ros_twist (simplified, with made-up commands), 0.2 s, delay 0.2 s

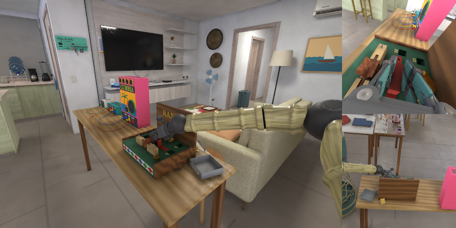R 940 -68 53, 72 43 -55, 50 -86 -1, 23. Base. Camera 142 -17 432, 94 -16 -30, -17 -99 0

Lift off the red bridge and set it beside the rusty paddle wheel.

twist: {linear: {x: 0.000, y: 0.000, z: 0.000}, angular: {x: 0.00, y: 0.00, z: 0.00}}
gripper: {position: 0.036}
cmd_vel: {linear: {x: 0.000, y: 0.000}, angular: {z: 0.00}}
